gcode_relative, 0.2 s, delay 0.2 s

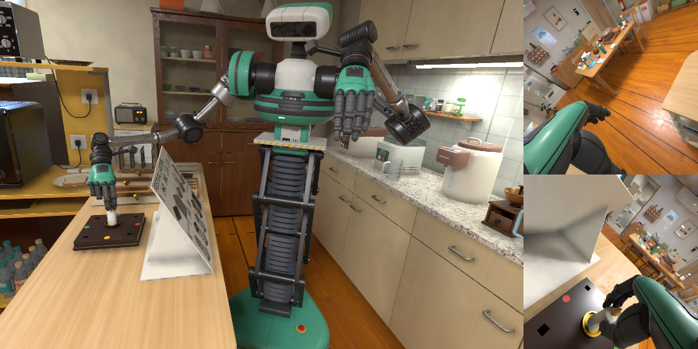R 440 -513 943, 12 11 -99, 75 64 16, 18, tips 16 30 124, 24 62 125, 6 63 125, -10 43 56, -22 42 50. L 535 167 1268, 0 0 -100, -100 0 0, 96, tips 15 12 123, 21 -106 124, 4 -106 125, -13 -107 122, -28 -104 102. Base. Camera 1182 142 1367, -93 -20 -32, -23 97 6

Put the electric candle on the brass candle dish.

T1 G91 G1 X1.9 Y1.3 Z0.8 A-2.5 B2.6 C0.0 S2.9
T1 M100 (thumb) -0.5 -1.3 1.2
T1 M100 (index) 0.0 -2.1 -0.6
T1 M100 (middle) -0.4 -1.1 -0.6
